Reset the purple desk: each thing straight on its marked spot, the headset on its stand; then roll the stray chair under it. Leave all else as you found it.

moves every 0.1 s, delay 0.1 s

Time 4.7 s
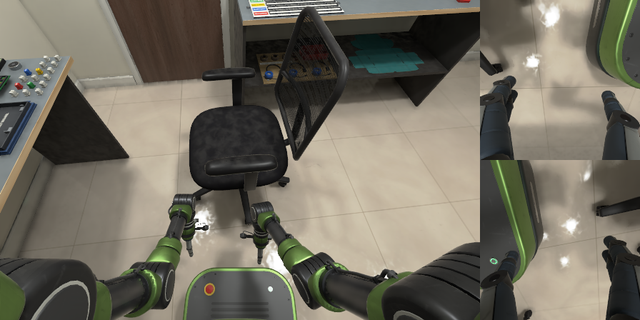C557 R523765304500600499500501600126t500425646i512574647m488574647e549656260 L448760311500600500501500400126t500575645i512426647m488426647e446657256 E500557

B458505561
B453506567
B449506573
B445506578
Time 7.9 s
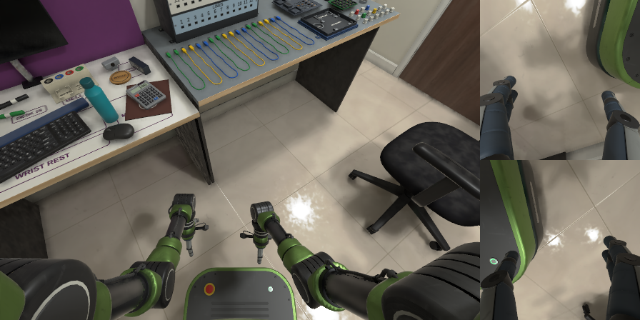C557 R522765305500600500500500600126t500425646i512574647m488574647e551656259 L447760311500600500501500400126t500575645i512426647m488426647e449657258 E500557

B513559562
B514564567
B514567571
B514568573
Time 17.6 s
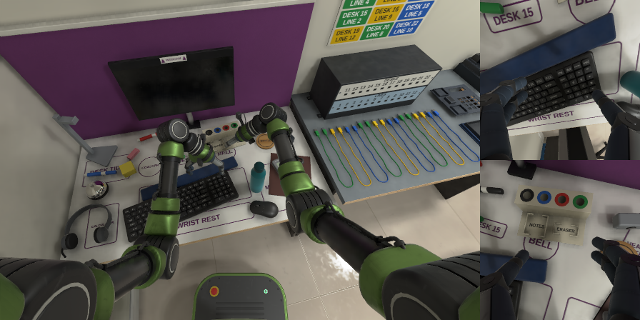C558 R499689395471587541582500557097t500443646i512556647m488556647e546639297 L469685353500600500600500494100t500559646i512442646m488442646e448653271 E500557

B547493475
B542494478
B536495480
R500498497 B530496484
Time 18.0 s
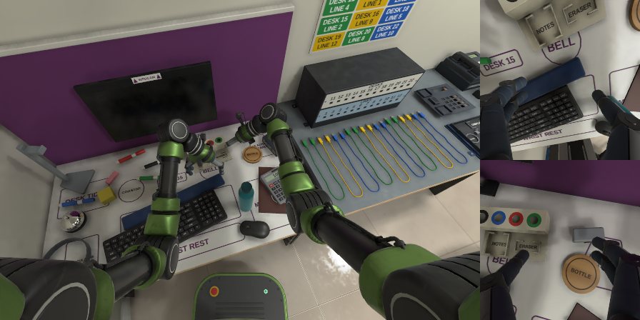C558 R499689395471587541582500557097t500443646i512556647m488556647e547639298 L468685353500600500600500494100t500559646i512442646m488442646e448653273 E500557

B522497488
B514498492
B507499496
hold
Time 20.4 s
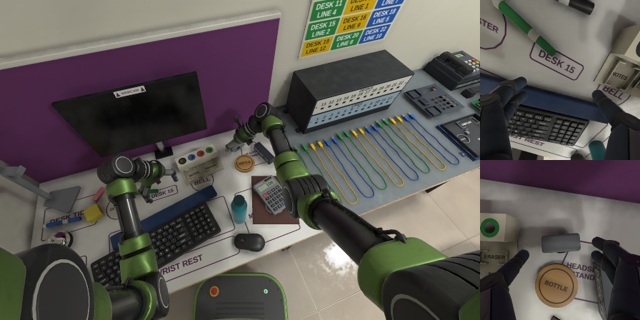C557 R499697397477592532582500558097t500443646i512556647m488556647e544633305 L425692337501600500572499569100t500560646i512442646m488442646e444658247 E500557

L490501491500500501500
hold
hold
hold
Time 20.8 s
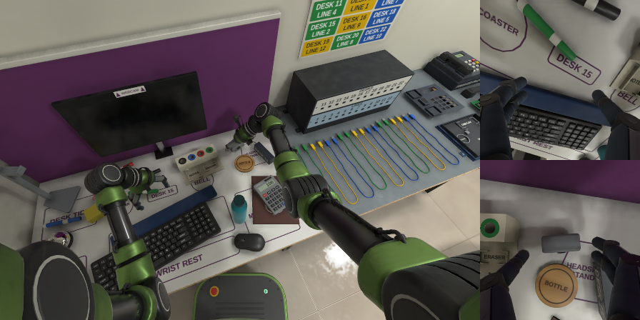C557 R499697397477592532582500558097t500443646i512556647m488556647e544633305 L420693332500600500571500570100t500560646i512442646m488442646e445658245 E500557

hold
hold
L501499499
L501499498
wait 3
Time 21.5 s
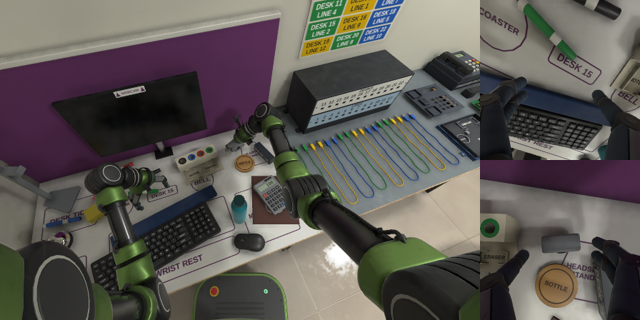C557 R499697397477592532582500558097t500443646i512556647m488556647e544633305 L420693332500600500571500570100t500560646i512442646m488442646e445658245 E500557

R498507504t500504500i500496500m500496500
R496515508t500505500i500495500m500495500
R495518509t500505500i500495500m500495500
R496516506t500505500i500495500m500495500
R498509502t500505500i500495500m500495500
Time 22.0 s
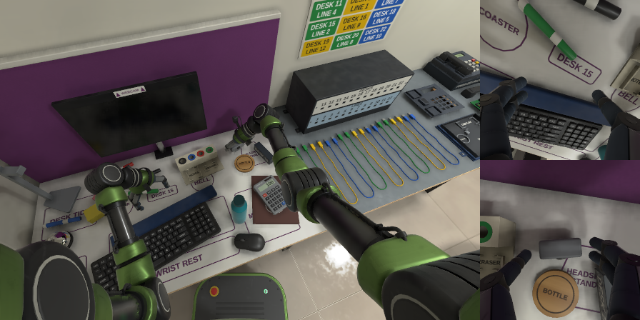C557 R497702399477592532582500558087t500448646i512552647m488552647e542627310 L420693332500600500571500570100t500560646i512442646m488442646e445658245 E500557

Rt500505500i500495500m500495500
Rt500505500i500495500m500495500
Rt500505500i500495500m500495500
Rt500505500i500495500m500495500
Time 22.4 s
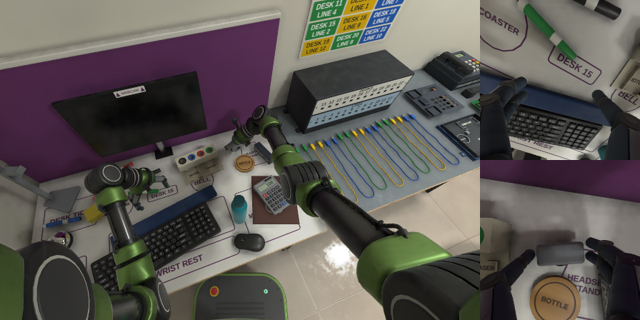C557 R497704400477592532582500558077t500453645i512546647m488546647e542626311 L420693332500600500571500570100t500560646i512442646m488442646e445658245 E500557

Rt500505500i500495500m500495500
R501499499t500505500i500495500m500495500
Rt500500499i500499500m500495500
Rt500506500i500496500
Rt500513498i500491499m500492499
Rt500519498i500487499m500488499
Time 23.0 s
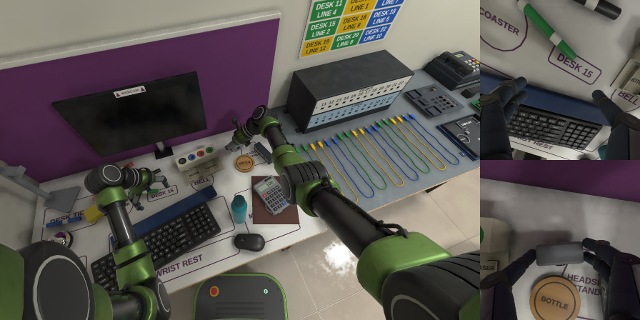C557 R497704400477592532582500558067t500458645i512541647m488541647e542626311 L420693332500600500571500570100t500560646i512442646m488442646e445658245 E500557

hold
R501498498t500518497i500485498m500485498
hold
hold
hold
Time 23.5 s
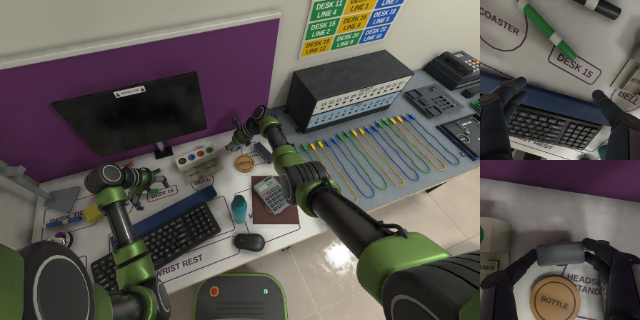C557 R497704400477592532582500558065t500460645i512541647m488541647e542627311 L420693332500600500571500570100t500560646i512442646m488442646e445658245 E500557

R500487499
R498473498
R491452495
R483436491
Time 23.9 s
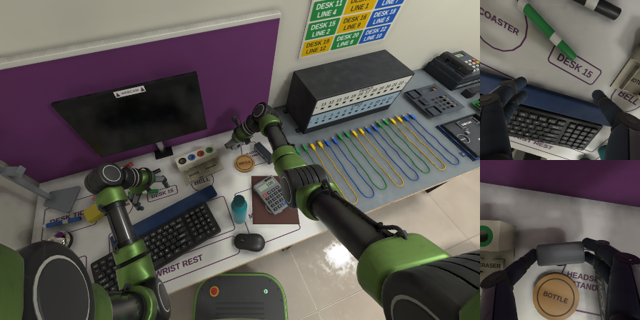C557 R497699399477592532582500558065t500460645i512541647m488541647e542628310 L420693332500600500571500570100t500560646i512442646m488442646e445658245 E500557

R475424489
R472421487
R470421486
R469422486
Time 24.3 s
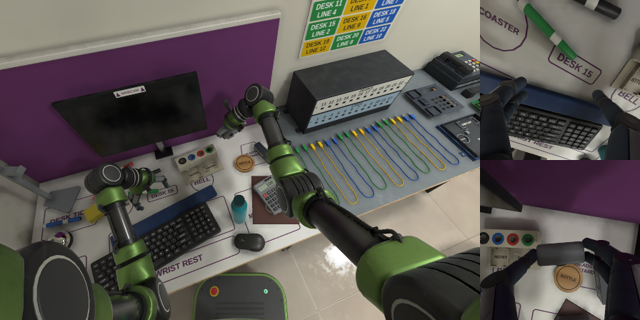C557 R487670395478592532582500558065t500460645i512541647m488541647e538631305 L420693332500600500571500570100t500560646i512442646m488442646e445658245 E500557

R467423485
R466423485
R465424483500501500500
R464424482500502501500
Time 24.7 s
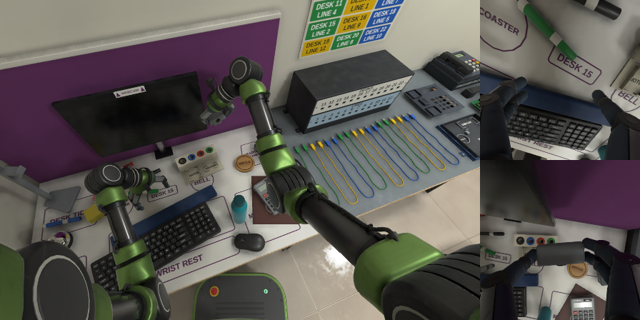C557 R477647391478592532582500558065t500460645i512541647m488541647e533628307 L420693332500600500571500570100t500560646i512442646m488442646e445658245 E500557

R462426480500503501500
R459429478500503501500
R453434475500504500500
R447441473500506500500
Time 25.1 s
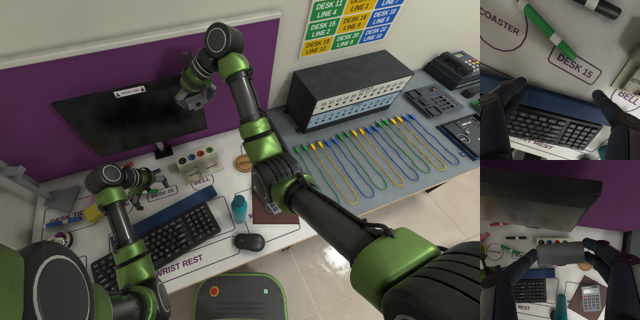C557 R463622384478592533584500555065t500460645i512541647m488541647e524619311 L420693332500600500571500570100t500560646i512442646m488442646e445658245 E500557

R437453474500509500500
R430465478500511501500
R427471492500511501500
R430472506500510501500
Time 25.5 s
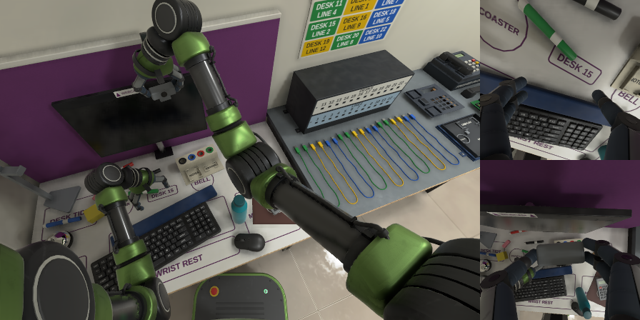C557 R438605376483592535590500544065t500460645i512541647m488541647e506605310 L420693332500600500571500570100t500560646i512442646m488442646e445658245 E500557

R440474517501508500500
R453480520501507500500
R468490517
R479499513501503501500
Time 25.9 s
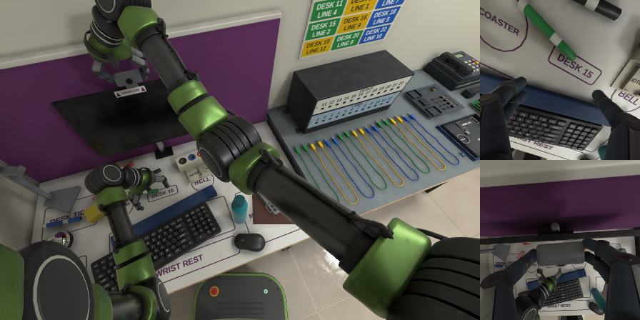C557 R421598382487592536593499537065t500460645i512541647m488541647e497589310 L420693332500600500571500570100t500560646i512442646m488442646e446658245 E500557

R489508508
R496512504
R500511501
hold
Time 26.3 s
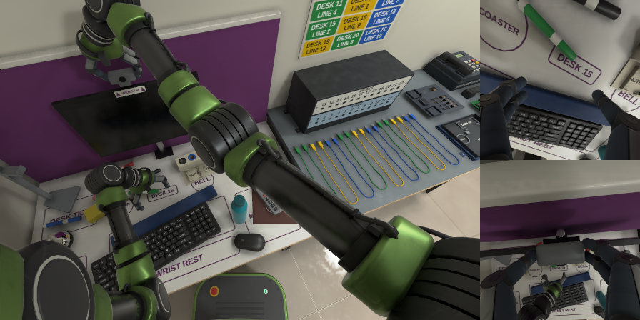C557 R416602385487592537594500535065t500460645i512541647m488541647e495581311 L420693332500600500571500570100t500560646i512442646m488442646e446658245 E500557

hold
hold
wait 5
R502498499
R501499501
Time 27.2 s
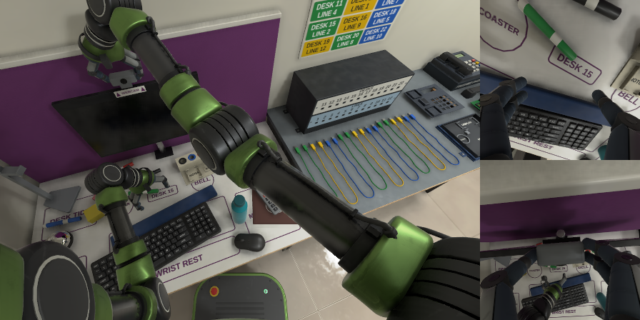C557 R416602385486592537594500535065t500460645i512541647m488541647e495582311 L420693332500600500571500570100t500560646i512442646m488442646e446658245 E500557

R501499502
hold
R501500499500499500500
R502502499
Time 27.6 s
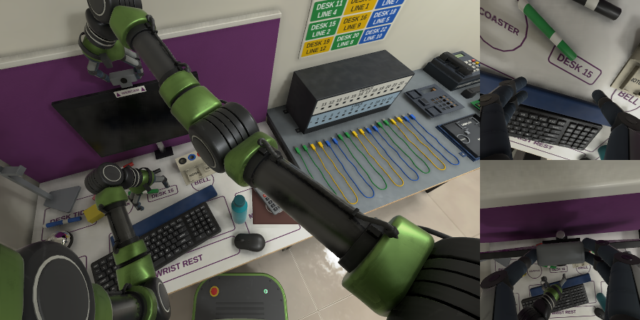C557 R416602386486592537594500535065t500460645i512541647m488541647e495581311 L420693332500600500571500570100t500560646i512442646m488442646e446658245 E500557

R502505498
R502506499
R501506498
R501506499
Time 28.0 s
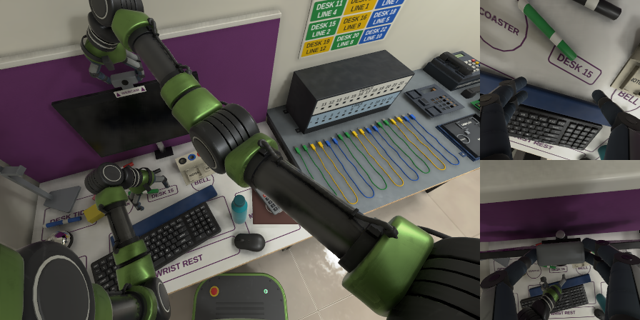C557 R416604386486592537593500536065t500460645i512541647m488541647e495582311 L420693332500600500571500570100t500560646i512442646m488442646e446658245 E500557

R501506498
R502506498
R502505498
R502504498
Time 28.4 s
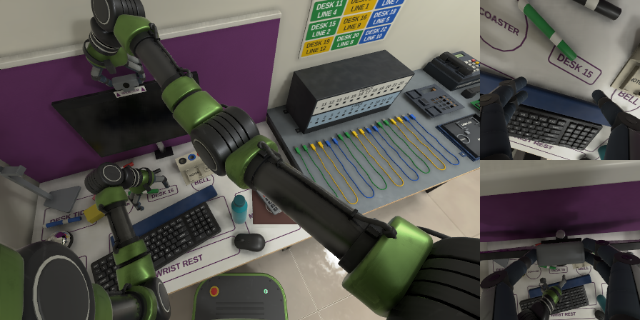C557 R416607386486592537593500536065t500460645i512541647m488541647e495583311 L420693332500600500571500570100t500560646i512442646m488442646e446658245 E500557

hold
hold
hold
R502498498t500510499i500491499m500491499
R502497498t500502500i500498500m500498500
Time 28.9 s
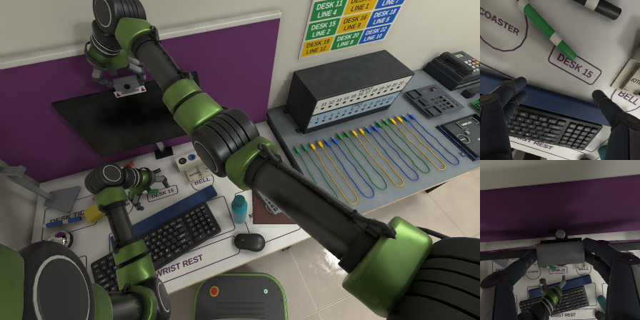C557 R416607386486592537593500536065t500459645i512541646m488541647e495584310 L420693332500600500571500570100t500560646i512442646m488442646e446658245 E500557

Rt500499500i500501500m500501500
R502495497t500498500i500503500m500503500
R504486493t500497500i500504500m500504500
R508479488t500493500i500506500m500506500
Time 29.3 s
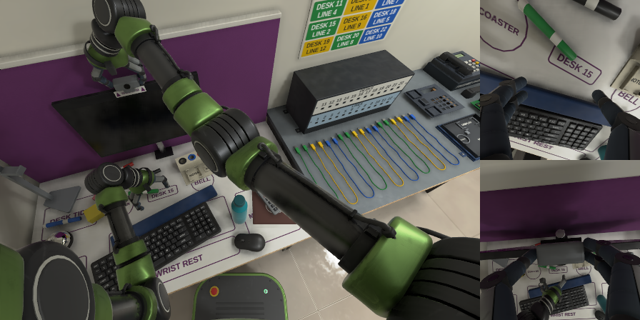C557 R416607385486592537593500536070t500457645i512544647m488544647e495584310 L420693332500600500571500570100t500560646i512442646m488442646e446658245 E500557

R520488484t500493500
R534506481
R550529482502498499500
R561544484503495498500
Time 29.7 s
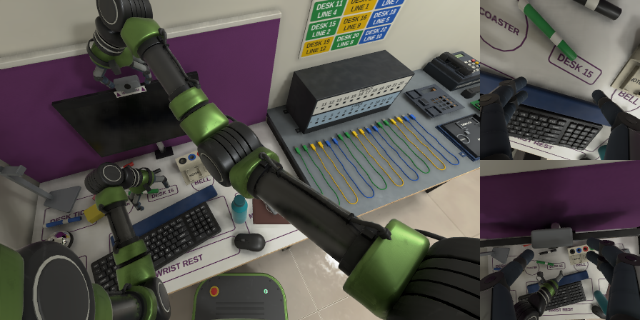C557 R426606380486592537593500536082t500450645i512549647m488548647e500598309 L420693332500600500571500570100t500560646i512442646m488442646e446658245 E500557

R570547485505492496500
R576544486506489496500 L503499501
R580539486507488496500 L514499506
R581539487507488497500 L528500513
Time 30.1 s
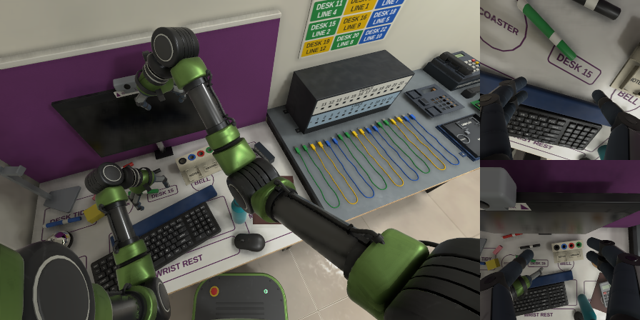C557 R447620376485590542589494545082t500450645i512549647m488549647e510617305 L420693332500600500571500570100t500560646i512442646m488442646e445658245 E500557

R579542490506490497500 L547503524
R576547492505492498500 L560506533
R572553494504494499500 L569508539
R569557495503495499500 L572508540
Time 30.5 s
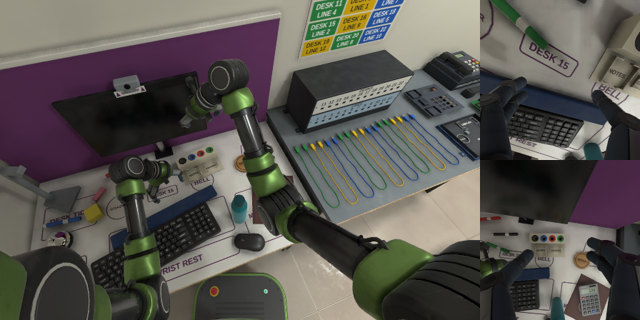C557 R476637373481586547583488555082t500450645i512549647m488549647e532638294 L439695343500600499571501570100t500560646i512442646m488442646e445658249 E500557

R567559496503496499500 L573506540
R565560496502496500500 L574503540
R563562497502497500500 L574499540
R562563497 L575496539
